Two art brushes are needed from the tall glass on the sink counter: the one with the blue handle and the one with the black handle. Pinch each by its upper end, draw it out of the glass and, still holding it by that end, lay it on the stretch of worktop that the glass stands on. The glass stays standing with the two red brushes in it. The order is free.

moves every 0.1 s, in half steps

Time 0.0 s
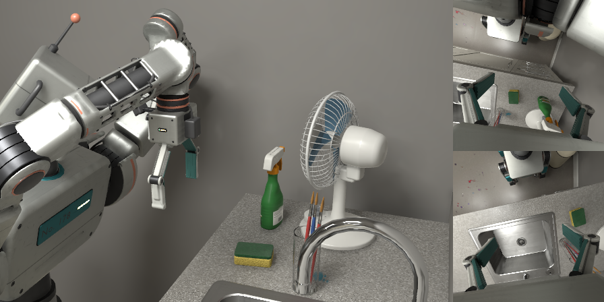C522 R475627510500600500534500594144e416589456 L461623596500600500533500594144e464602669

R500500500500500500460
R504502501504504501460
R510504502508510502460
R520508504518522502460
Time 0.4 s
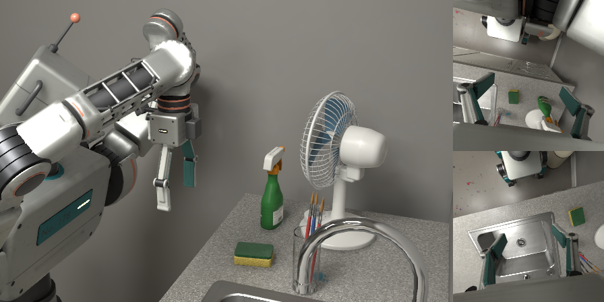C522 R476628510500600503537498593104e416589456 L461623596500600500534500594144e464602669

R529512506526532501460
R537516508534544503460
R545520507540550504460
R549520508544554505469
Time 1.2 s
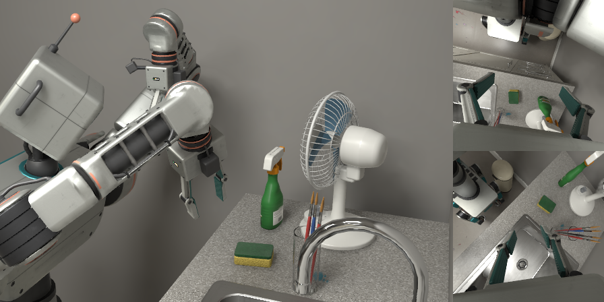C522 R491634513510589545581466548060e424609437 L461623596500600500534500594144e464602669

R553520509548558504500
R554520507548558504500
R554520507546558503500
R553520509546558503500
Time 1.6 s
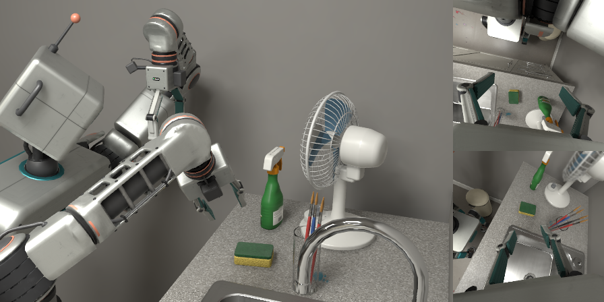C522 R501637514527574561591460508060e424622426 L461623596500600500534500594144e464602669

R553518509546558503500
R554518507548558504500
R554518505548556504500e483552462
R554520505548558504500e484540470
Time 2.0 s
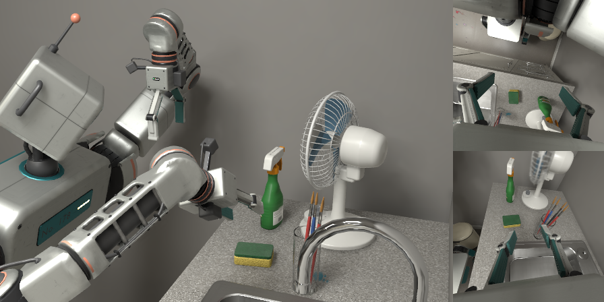C522 R510641515547558567588466467060e422632419 L461623596500600500534500594144e464602669

R554520505546558503500e486532477
R554520507546558505500
R552518505546556503500
R550518504544552503500
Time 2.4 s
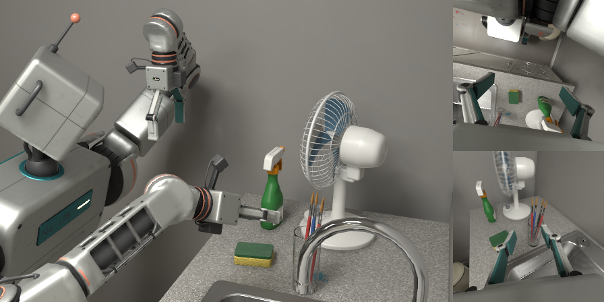C522 R519644516568542560572481433060e420637416 L461623596500600500534500594144e464602669

R546516505542550503500
R538512506536542503500
R530508504528534502500
R522506501520524502500
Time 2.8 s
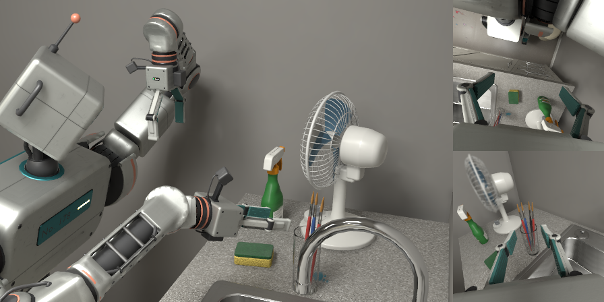C522 R525646517580532550554497416060e423641417 L461623596500600500534500594144e464602669

hold
hold
hold
hold
R512502511498500500460
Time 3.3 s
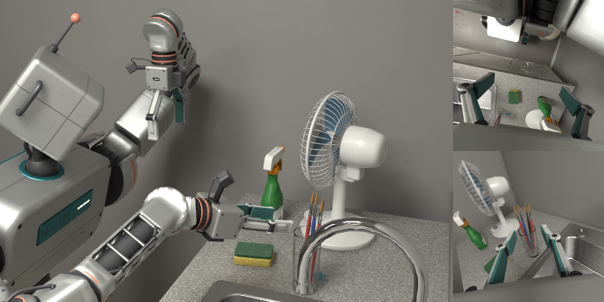C522 R526646517582531548551500414060e425643418 L461623596500600500534500594144e464602669

R525502526498500502460
R542504543495500503460
R552504556495500505500
R558504563494500507468
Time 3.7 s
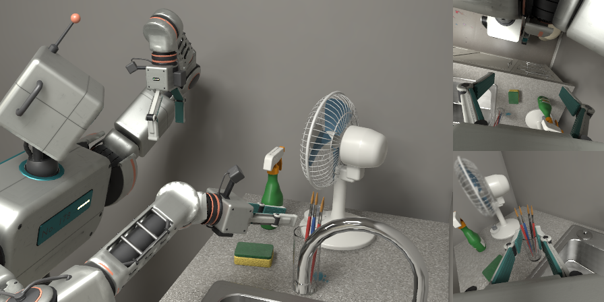C522 R532647523581533548551499414020e431642424 L461623596500600500534500594144e464602669

R560504564494500507500e554478576
R558504557e543478568
R550504545498500502500e535488558
R541504531
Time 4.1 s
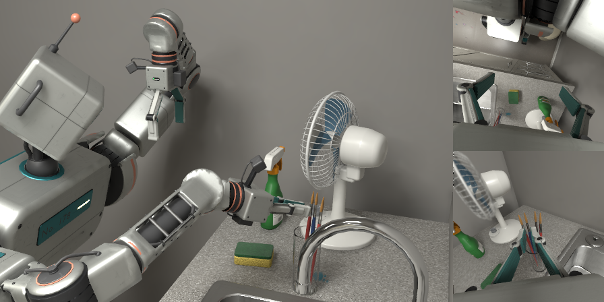C522 R542648533580537547551499414013e439638436 L461623596500600500534500594144e464601668

R532502521
R525502515
R522502513
hold
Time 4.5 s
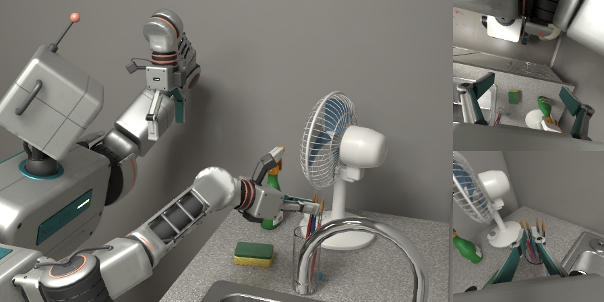C522 R547648536580537547551499414012e442639441 L461623596500600500533500594144e464601669

hold
hold
hold
R502500500
R506500501500500500488
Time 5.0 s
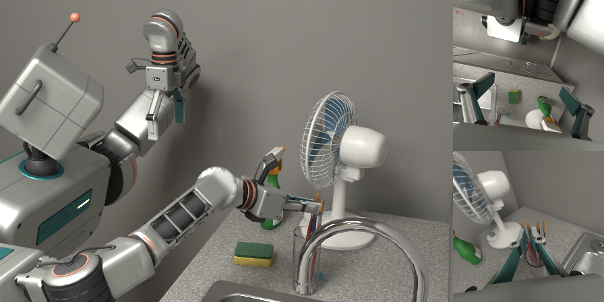C522 R548648537580537547551499414013e442639442 L461623596500600500534500594144e464601669

hold
hold
hold
hold
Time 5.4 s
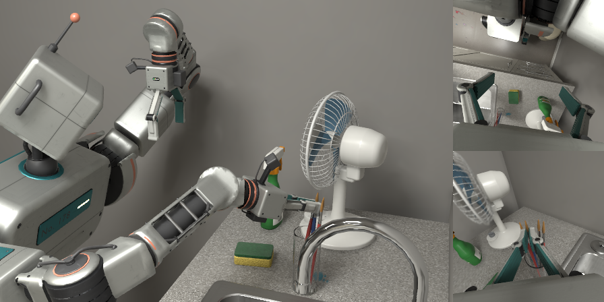C522 R548648537580537547551499414005e442639442 L461623596500600500534500594144e464601669

hold
R500500500
R500494500
R500486500
R502470500
R502456500
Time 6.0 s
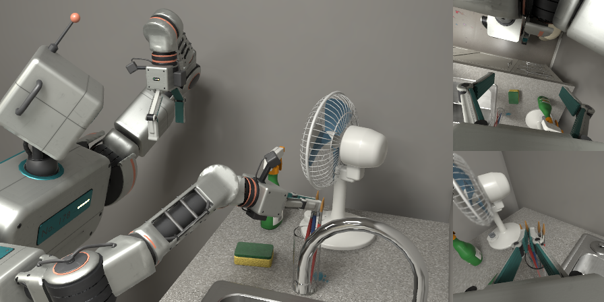C522 R548646537580537547551499414005e442638443 L461623596500600500534500594144e464602669

R502440500
R500426500502500498500
R498414498503500496500
R496404497503500495500
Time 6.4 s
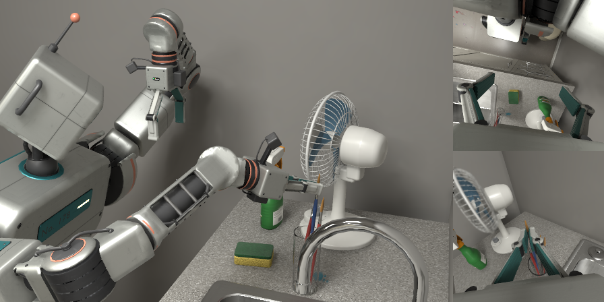C522 R549635537580536547551499414005e442633445 L461623596500600500534500594144e464601669

R495402495503500495500
R495404495505500495500
R495416495
R495430495503500496500
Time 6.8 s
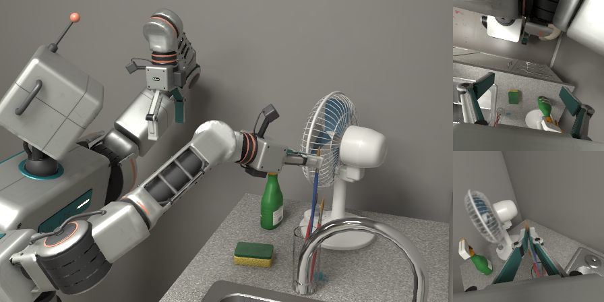C522 R548619536581533548551500414005e440626447 L461623596500600500534500594144e464601669

R495446497503500496500
R496460497
R498476498
R500488498500500498500
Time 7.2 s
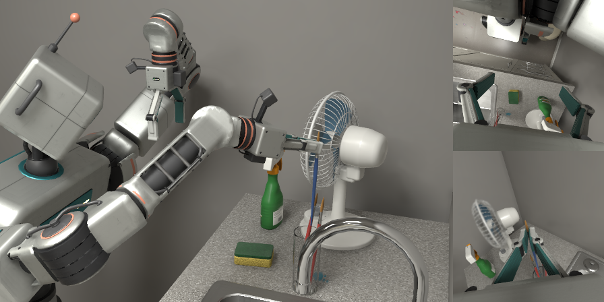C522 R547611535582531549551500414005e439623448 L461623596500600500534500594144e464601669

hold
R500500500
hold
hold
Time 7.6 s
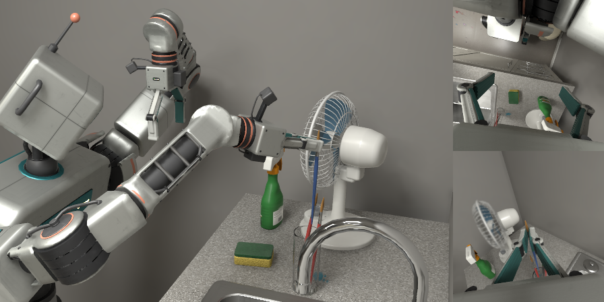C522 R547611535582531548551499414005e439623448 L461623596500600500534500594144e464602669

R487500491503506505500
R471498480506510509500
R445496462511520515500
R427496450516528520500
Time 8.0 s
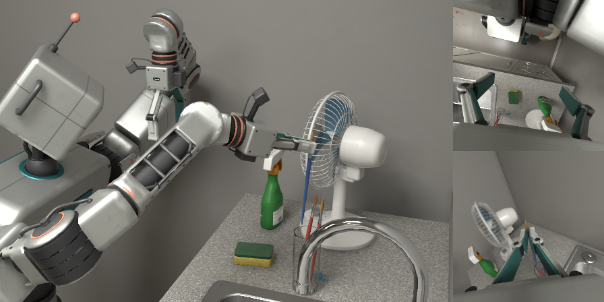C522 R542610531584533544545506411005e437621444 L461623596500600500534500594144e464602669

R411502445521536527500e444450454
R410510451526540532500
R421522469527544536500
R437534491527546536500
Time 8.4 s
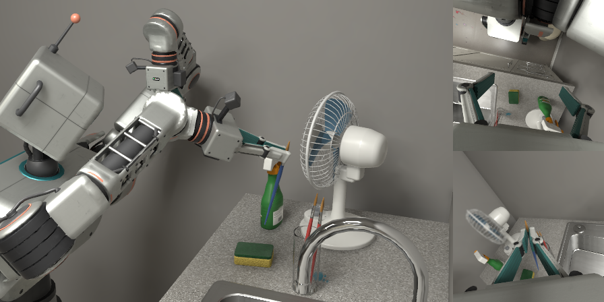C522 R527612524585542530520526406005e428614437 L461623596500600500534500594144e464602669

R453546511527546536500
R464554525527546536500
R469556532527546536500
R470556535527546536500
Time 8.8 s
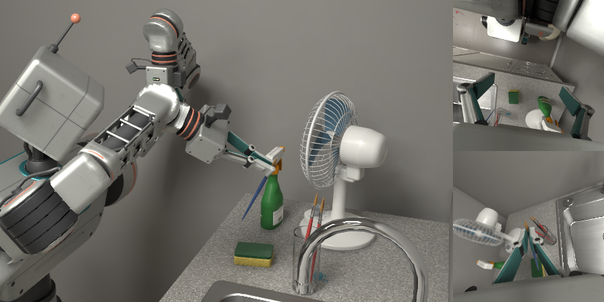C522 R521621528581556516488542410005e428608445 L461623596500600500534500594144e464602668

R470558537528546534500
R470558537528546534500
R470562535528546534500
R470562537528546534500
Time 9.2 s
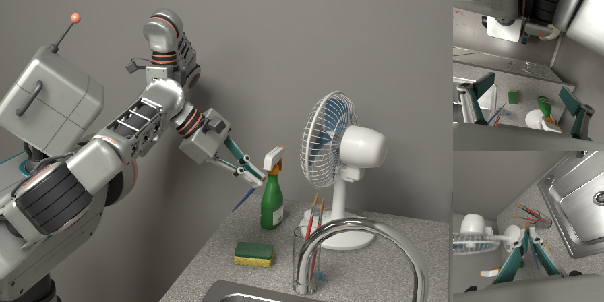C522 R516631534571570505456550426005e432605456 L461623596500600500534500594144e464602668

R468566536528546534500
R468568538528546534500
R470572537530544535500
R470574539530544535500
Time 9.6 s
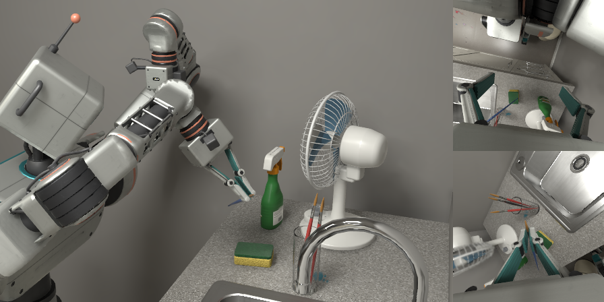C522 R510643540556583501429549450005e436606465 L461623596500600500534500594144e464602669

R470578539530544535500
R467580540528546534500
R467582540528546534500
R467584540528546534500
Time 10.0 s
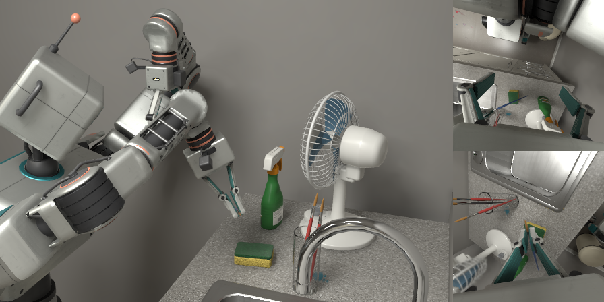C522 R505656547539592502410539479005e442613471 L461623596500600500534500594144e464602669

R467588540528544534500
R467588540530544535500
R467590542530544535500
R467590540530544535500
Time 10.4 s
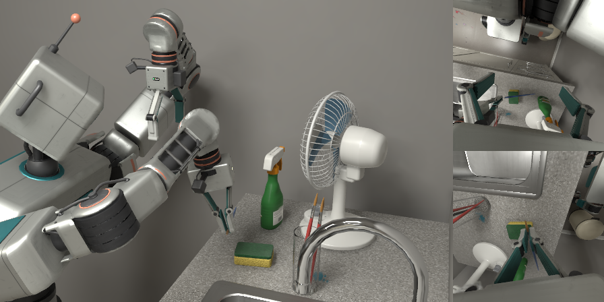C522 R499671554522597511403521509005e447624473 L461623596500600500534500594144e464602669

R467592540528544534500
R470594539526542532500
R478592528518530522500
R489584516512518513500
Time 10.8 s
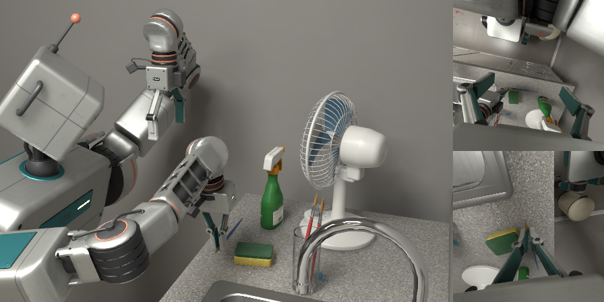C522 R495687560509598520405502532005e452639473 L461623596500600500534500594144e464602669

R495564505
R498546502
R500526500
R500512500500498500512
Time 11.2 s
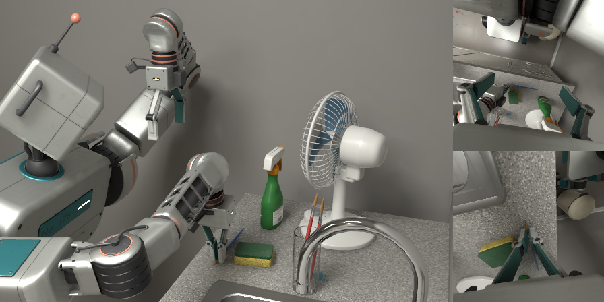C522 R494695560508597522406500534005e453646471 L461623596500600500534500594144e464602669

hold
hold
hold
hold
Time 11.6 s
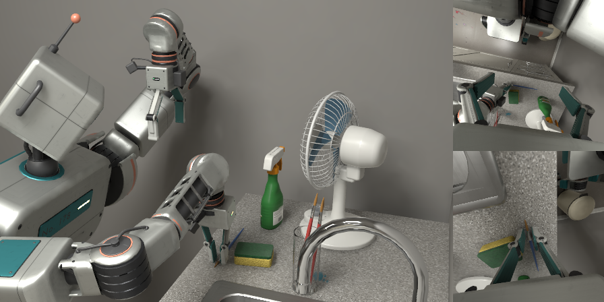C522 R494695560508597522406500533018e453647471 L461623596500600500534500594144e464602669

hold
R500486500
R500466498498500500540
R503436496495496497540
R506418493489490494540
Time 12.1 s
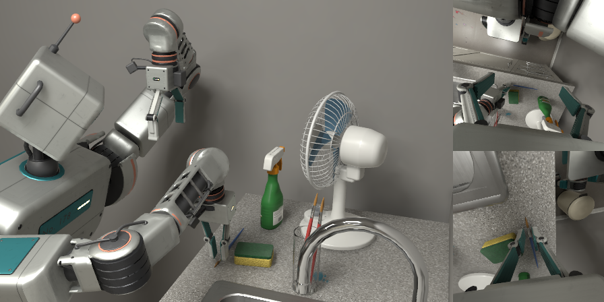C522 R495690560508597521406501533021e453643472 L461623596500600500534500594144e464602669

R513422484481478484540
R520440473470466477500
R523456466463458472500
R526462464459454469500
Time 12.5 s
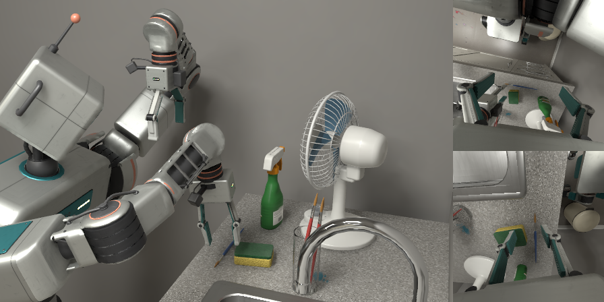C522 R497679556516598509402515516061e450629476 L461623596500600500534500594144e464602669

R528462465459454469500
R528464465459452469500
R528464465459454469500
R528464465460454467500
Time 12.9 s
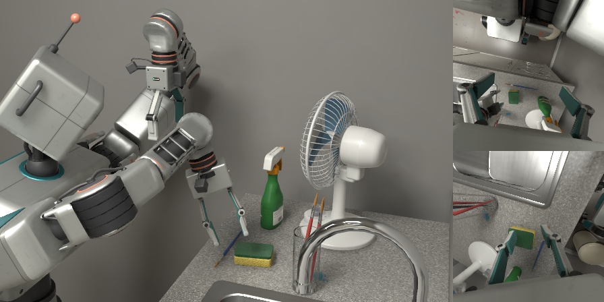C522 R502673550534594493407533483061e445618478 L461623596500600500534500594144e464602669

R525464466460454467500
R525464466459454469500
R527462467459454469500
R527462467459454469500
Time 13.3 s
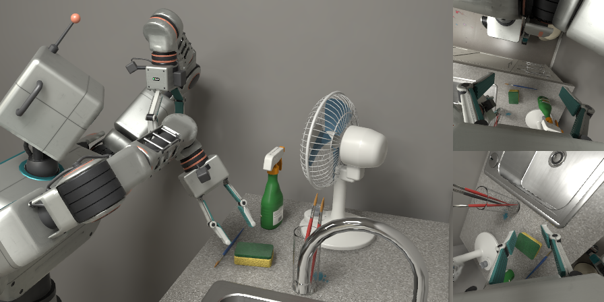C522 R506666544554583484423541451061e441610476 L461623596500600500534500594144e464602669

R527462469459454469500
R527462467459454469500
R527464469459454469500
R527462469461454470500
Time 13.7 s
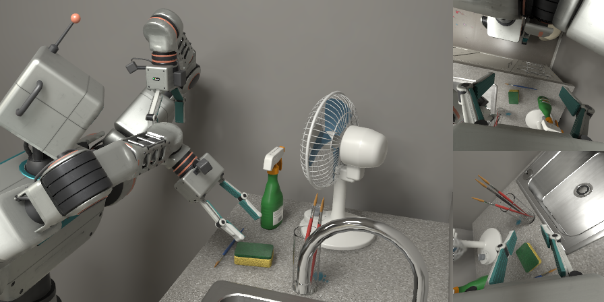C522 R511660539573567483448537423061e436605471 L461623596500600500534500594144e464602669

R525464468461454470500
R525462468461454470500
R525464468459454469500
R526462471459454469500
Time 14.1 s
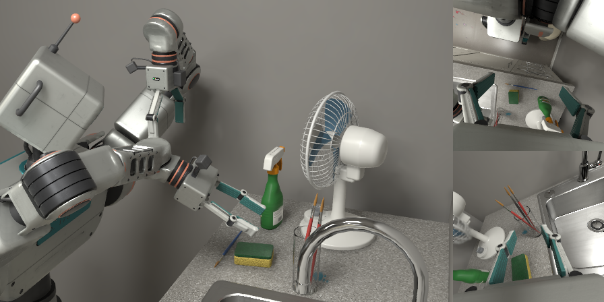C522 R516654534587549492477524406061e432602462 L461623596500600500534500594144e464602669

R524466472463456470500
R521468476467460473500
R515476479474470478500
R511482486481478484500
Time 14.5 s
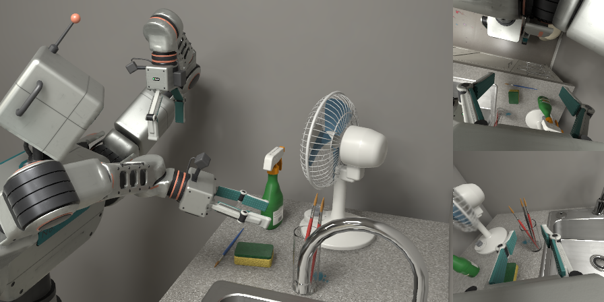C522 R519648529594534505503505400061e427602451 L461623596500600500534500594144e464602669

R506490491487486491500
hold
hold
hold
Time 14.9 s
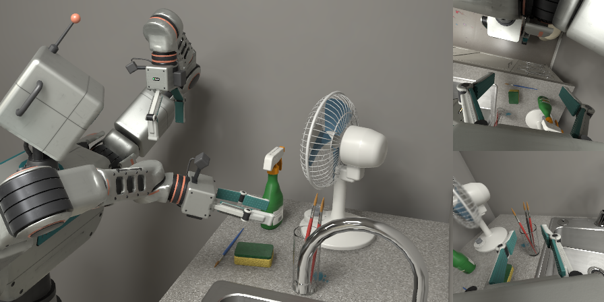C522 R520647528595531509510499400061e426603448 L461623596500600500534500594144e464602669

hold
R516500503502502502460
R531500506502504502460
R551502510501508504460
R562502515501508506460
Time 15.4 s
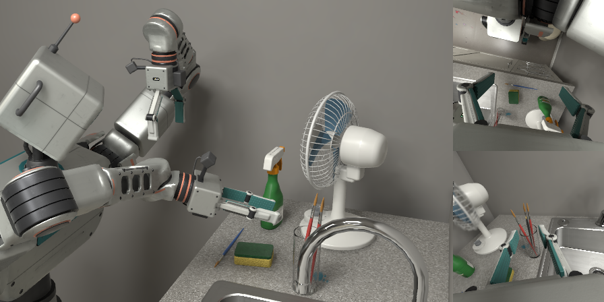C522 R524647529594532507508500400038e428604450 L461623596500600500534500594144e464602669

R572502515503510507474
R576502516503510507500e534516552
R574504515503510507500e534518554
R569504512e531518549
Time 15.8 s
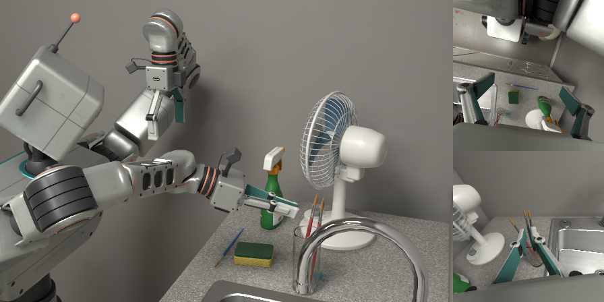C522 R537647532593536502502502400012e434607459 L461623596500600500534500594144e464602669

R558504508502504502500
R547502501
R537502499
R531502500500500500500
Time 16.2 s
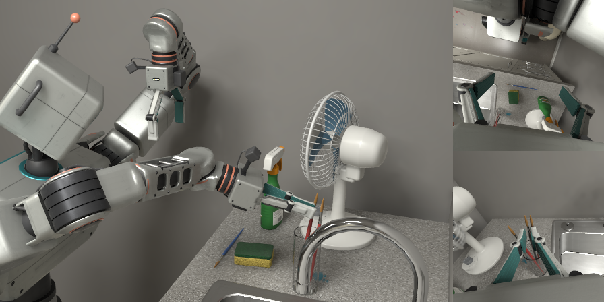C522 R546648533593537500500502400012e438610463 L461623596500600500534500594144e464602669

R524502501
R520502500
R512500500
hold
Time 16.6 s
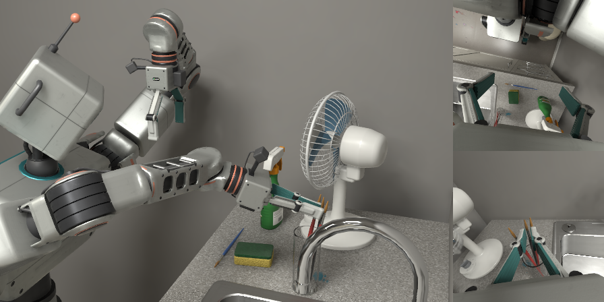C522 R549648533593538500500502400012e440612465 L461623596500600500534500594144e464602669

hold
hold
hold
R502500500500500500488
hold
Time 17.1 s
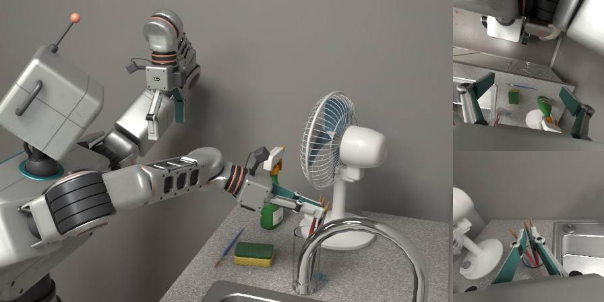C522 R550648533593537501500502400012e440612465 L461623596500600500534500594144e464602669

hold
hold
hold
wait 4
R500494500
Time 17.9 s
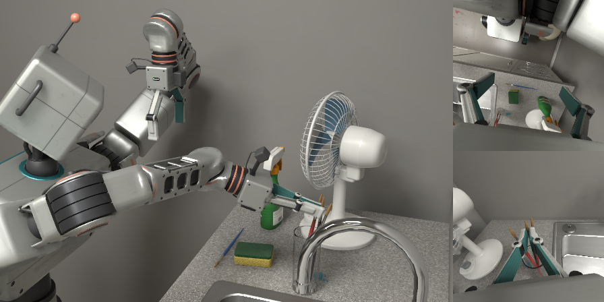C522 R550648533593537501500502400005e440612465 L461623596500600500534500594144e464602669

R500486500
R500470500
R500456500
R500440500500500498500
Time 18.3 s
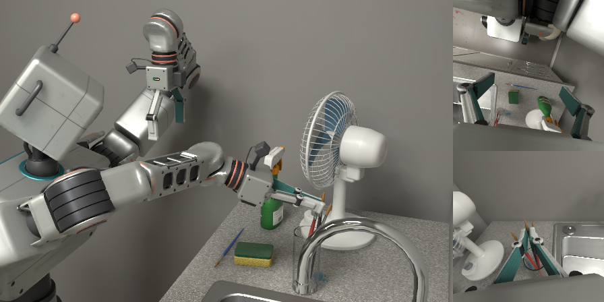C522 R550644533593537501500502400005e439610465 L461623596500600500534500594144e464602669

R500428500498500498500
R498414498499500496500
R496404499499500496500
R494402499499500494500e477464512
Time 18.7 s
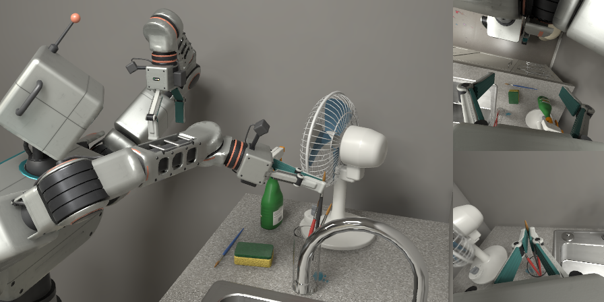C522 R550631532593536500500502400005e436606466 L461623596500600500534500594144e464602669

R492404500e477464514
R492418500499500496500e479468514
R492430500499500496500
R494446501
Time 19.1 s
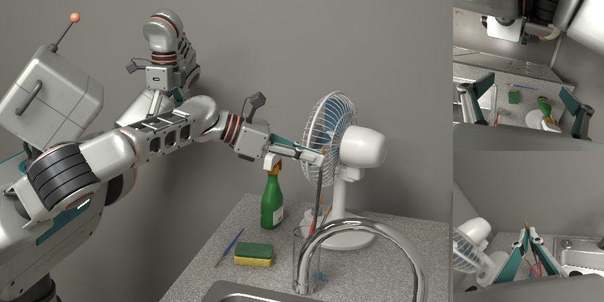C522 R548616533594533500500501400005e432601468 L461623596500600500534500594144e464602669

R496460501
R498476502
hold
hold
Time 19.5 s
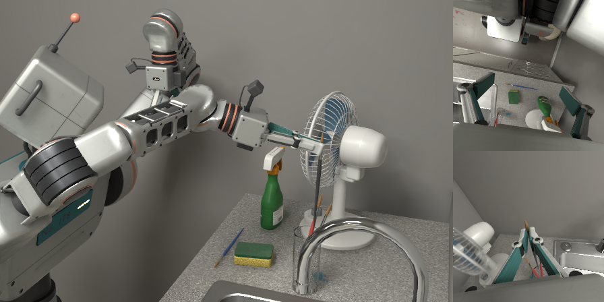C522 R548611533595533500500501400005e431599469 L461623596500600500534500594144e464602669

hold
hold
hold
R493498484500502500500
R485498466502502500500
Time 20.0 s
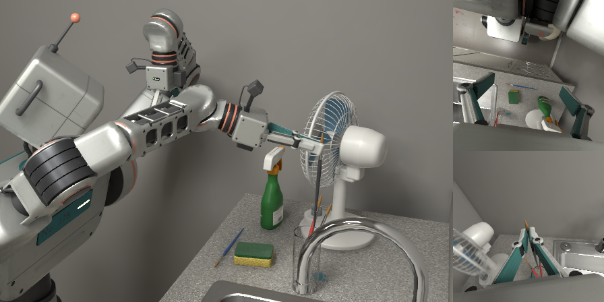C522 R547611532595532500499501400005e431599469 L461623596500600500534500594144e464602669

R470496439504504503500
R457498420507508506500
R441506408514514511500
R430516412521522517500
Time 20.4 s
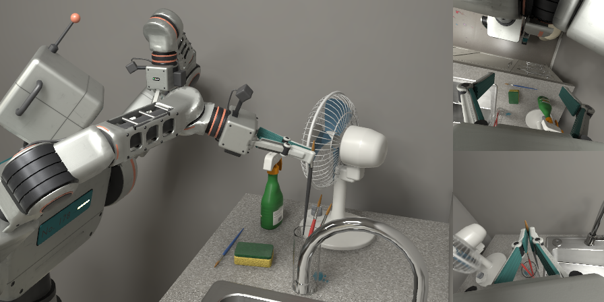C522 R540611519593535497494506400005e426597458 L461623596500600500534500594144e464602669

R426532442528532522500
R429546477534540525500
R435558509537544528500
R438562524539544528500
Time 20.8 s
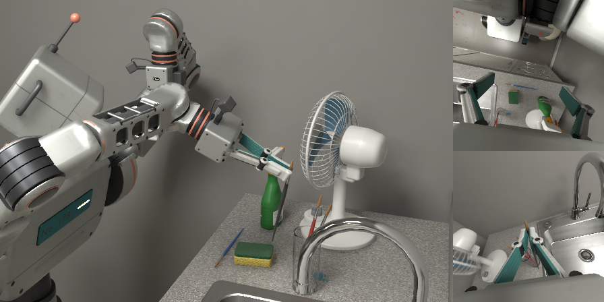C522 R528618514586550486471523407005e421594455 L461623596500600500534500594144e464602669

R439562528539544528500
R441562531541544529500e508490549
R442562533539544528500
R442564535539542528500
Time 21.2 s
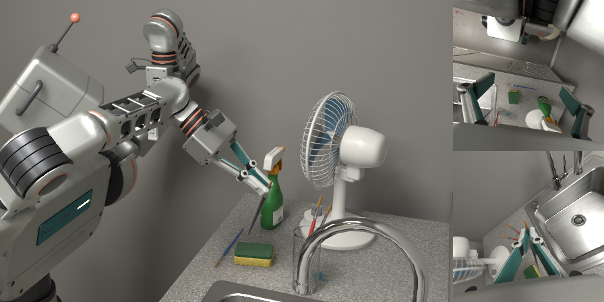C522 R518629519571567479444536425005e423592463 L461623596500600500534500594144e464602669

R443568539539542528500
R444570542541542529500
R447574548541542529500
R448576553539542528500
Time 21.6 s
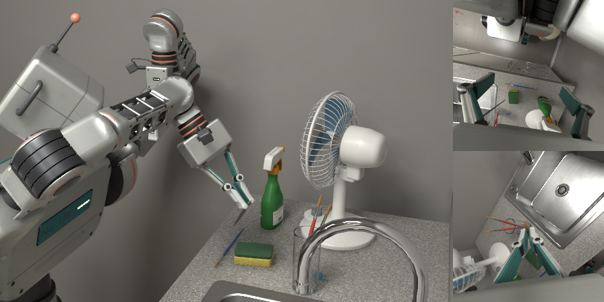C522 R509641527554582481422540451005e427595468 L461623596500600500534500594144e464602669

R449582557539542528500
R453582562539542528500
R454586566541542529500
R457588571541542529500
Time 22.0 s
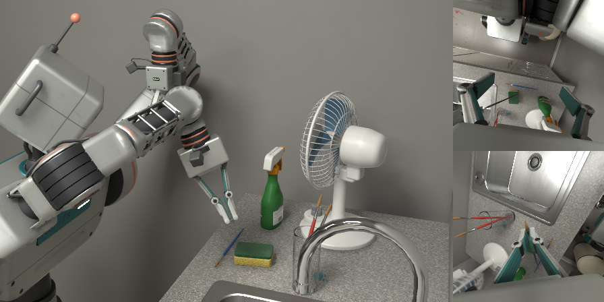C522 R501655537536593490408534481005e434602471 L461623596500600500534500594144e464602669

R456592575539542528500
R457592579539542528500
R459594581539544528500
R459594581541542527500
